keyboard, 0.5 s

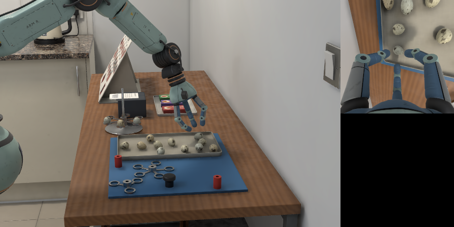R 78 571 1689, 37 92 -15, -84 40 37, 37, tips 0 -27 147, 23 14 146, -23 13 146. Base. Camera 637, 0 30 95, 100 1 0

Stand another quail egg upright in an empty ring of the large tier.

> d17 f15 s8
